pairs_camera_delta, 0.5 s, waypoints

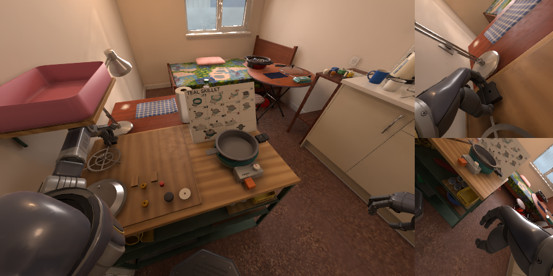R 568 258 446, 0 72 69, -54 -58 61, 34, tips 15 22 124, 24 71 125, 6 71 125, -10 40 66, -21 39 60. L -568 9 809, -10 66 74, 29 73 -61, 45, tips 15 -14 125, 24 -74 126, 6 -73 125, -10 -40 66, -21 -39 60. Base. Camera 595, 0 -72 -69

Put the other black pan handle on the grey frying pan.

R: position x=+1 y=-1 z=-1 rotation rx=+0.3 ry=+0.4 rz=+0.2 thumb thumb_x=+0 thumb_y=-1 thumb_z=+0 index index_x=+0 index_y=+0 index_z=+0 middle middle_x=+0 middle_y=+0 middle_z=+0 ring ring_x=+0 ring_y=+0 ring_z=+0 little little_x=+0 little_y=+0 little_z=+0 | L: position x=+50 y=-29 z=-14 rotation rx=+0.1 ry=+0.0 rz=+0.0 grip=-18 thumb thumb_x=+3 thumb_y=-34 thumb_z=-9 index index_x=-1 index_y=+17 index_z=-4 middle middle_x=-1 middle_y=+17 middle_z=-5 ring ring_x=+0 ring_y=+0 ring_z=-5 little little_x=+2 little_y=-1 little_z=-6 | base forward=+0 left=+0 turn_left=+0.0
